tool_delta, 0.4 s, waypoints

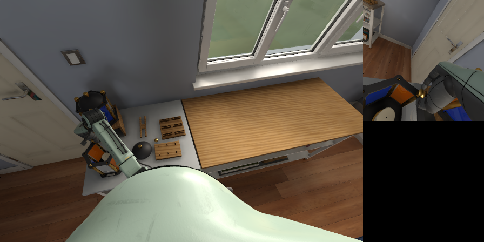R -496 737 388, 0 100 0, -96 0 30, 14, tips 19 33 149, 21 79 150, 8 53 85, -13 50 75. Base. Camera 1667, 0 82 57, 100 0 0

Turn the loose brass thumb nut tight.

R500500500500500500488t482509500i517492500m500500500r500500500 B500500500
